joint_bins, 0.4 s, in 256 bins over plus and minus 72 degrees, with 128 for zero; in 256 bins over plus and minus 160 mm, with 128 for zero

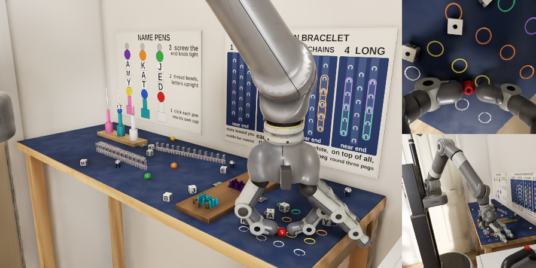R joints 60 47 1 98 0 37 -15, 381 -489 7, 11 0 -99, 46 -88 5, 14, tips 0 -19 158, 30 122 160, 0 18 160, -30 124 157. Torso joints 762. Base. Camera -156 -706 336, 78 57 -26, 59 -81 0

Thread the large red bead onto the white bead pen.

128 128 128 128 128 128 128 14 128 127 127 128 128 128 128 127 128 128 128 128 128 128 128 128
